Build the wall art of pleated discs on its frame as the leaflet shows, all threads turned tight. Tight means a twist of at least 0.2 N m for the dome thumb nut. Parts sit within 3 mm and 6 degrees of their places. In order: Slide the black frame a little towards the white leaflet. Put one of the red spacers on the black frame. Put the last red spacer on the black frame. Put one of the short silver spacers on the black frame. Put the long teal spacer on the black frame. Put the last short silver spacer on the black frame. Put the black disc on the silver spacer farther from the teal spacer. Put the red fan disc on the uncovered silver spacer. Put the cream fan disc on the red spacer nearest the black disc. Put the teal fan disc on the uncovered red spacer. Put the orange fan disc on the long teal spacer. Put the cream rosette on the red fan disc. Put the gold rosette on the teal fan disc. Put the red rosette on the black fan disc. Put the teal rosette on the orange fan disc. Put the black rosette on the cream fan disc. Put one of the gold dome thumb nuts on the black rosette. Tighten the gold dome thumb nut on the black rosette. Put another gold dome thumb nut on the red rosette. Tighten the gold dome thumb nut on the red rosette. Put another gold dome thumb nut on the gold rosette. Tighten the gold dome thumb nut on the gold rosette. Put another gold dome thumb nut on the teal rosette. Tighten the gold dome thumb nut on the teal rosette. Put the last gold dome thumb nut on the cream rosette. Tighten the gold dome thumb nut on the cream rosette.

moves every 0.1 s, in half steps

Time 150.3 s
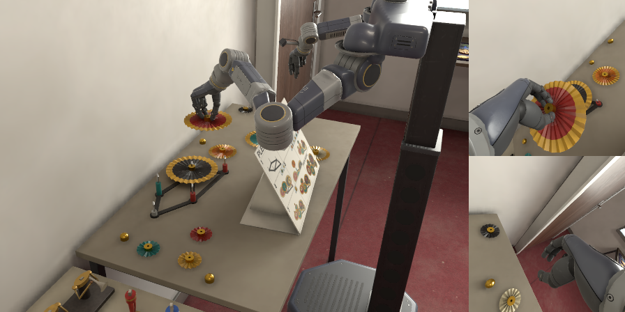C530 R568687744500600500484500599027t515526624i524568625m506568625r490540566l479539559e650620716 L477668594500600500581500441016t515469624i524438625m506437625r490457556l478458551e524633505

L445542417500488500500e538522467
L442546423500488500500e531522477
L439548430500486500500e521520488
L435552435498486501500e512518497
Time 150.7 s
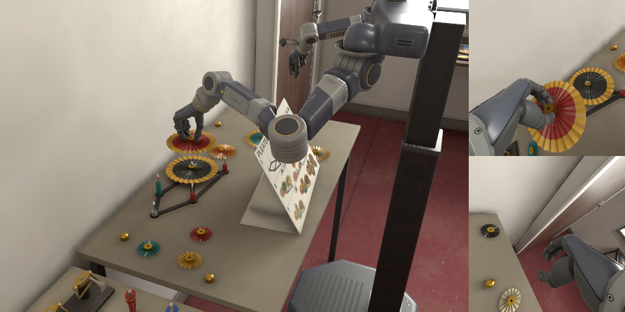C530 R568687744500600500484500599027t515526624i524568625m506568625r490540566l479539559e650620716 L466677579501600500585500448016t515469625i524438625m506437625r490457556l478458551e532638500

L434556440498488501500e505518504
L432560444500490500500e498516511
L433564449501490502500
L436568454499490503500
